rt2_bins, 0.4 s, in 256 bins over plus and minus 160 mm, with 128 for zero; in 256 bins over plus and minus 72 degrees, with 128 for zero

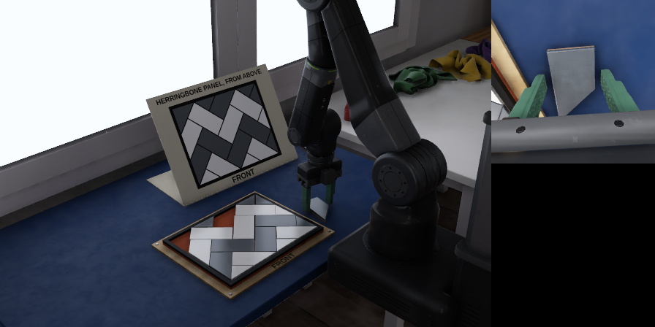R 354 -68 19, 0 1 -100, -22 -97 -1, 64. Base. Camera -539 1053 903, 63 -61 -47, -70 -72 -1

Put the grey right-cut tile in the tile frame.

0 128 128 128 128 128 128 150 128 128 128
